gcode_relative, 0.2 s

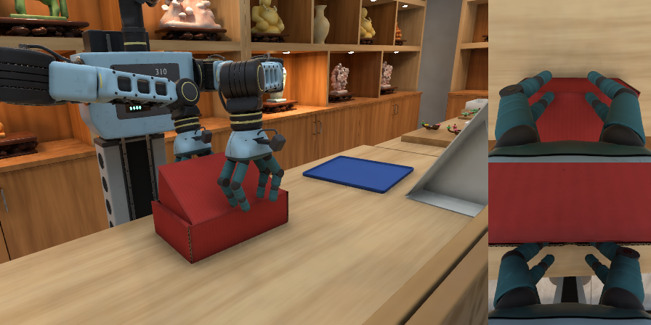R 377 -7 73, 26 0 -96, 0 -100 0, 50, tips 19 -34 131, 19 33 131, -19 33 131, -19 -33 131. L 566 0 100, 9 0 -100, 0 -100 0, 50, tips 18 33 131, 19 -33 131, -19 -33 131, -19 33 131. Base. Camera 1019 -364 342, -76 58 -28, 61 79 -4

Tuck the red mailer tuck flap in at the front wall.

T1 G91 G1 X-1.0 Y0.1 Z0.4 A0.0 B0.0 C0.0 S51.2
T2 G91 G1 X-27.6 Y14.7 Z27.0 A0.0 B0.0 C0.0 S50.6
